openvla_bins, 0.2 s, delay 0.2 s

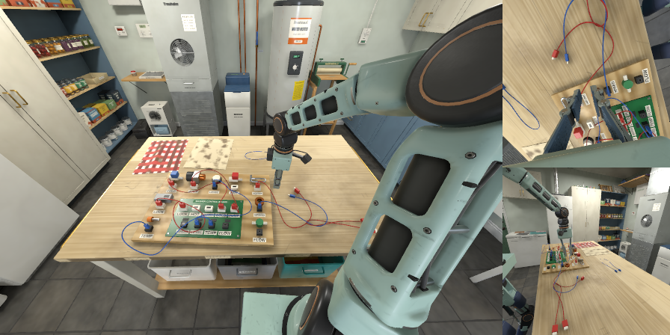R 106 57 689, 0 67 75, -18 73 -66, 24. Base. Camera 674, 0 -74 -68

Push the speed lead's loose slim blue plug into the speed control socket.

151 129 138 132 106 158 44 128 128 128
